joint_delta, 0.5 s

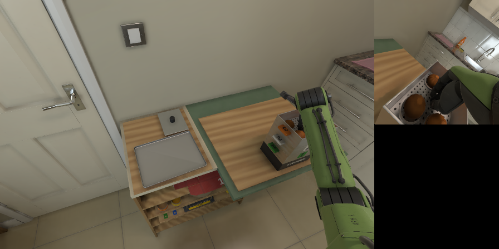R joints 28 37 84 -93 54, 548 -515 209, 0 -6 -100, 39 -92 6, 6, tips 15 35 124, 24 55 126, 6 56 126, -10 43 57. Torso joints 787. Base. Camera 129 -10 741, 67 -8 -74, -11 -99 0

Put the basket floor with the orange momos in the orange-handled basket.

R501499501499500513t500495500i500508500m500508500r500499502 B500500500
